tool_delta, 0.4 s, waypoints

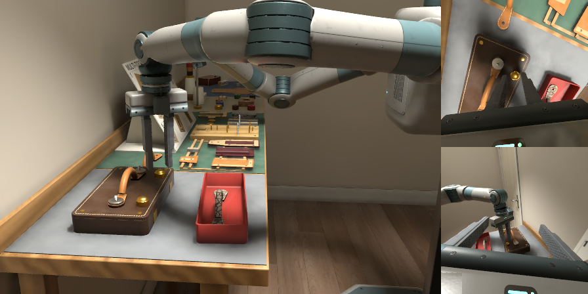R -122 116 1199, -35 7 -93, -90 26 36, 128. L -141 324 947, 0 100 0, 90 0 43, 34. Base. Camera 398, 0 29 96, 100 0 0

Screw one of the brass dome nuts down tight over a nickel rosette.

R500499500500500500500 L501502522500500501500 B500500500
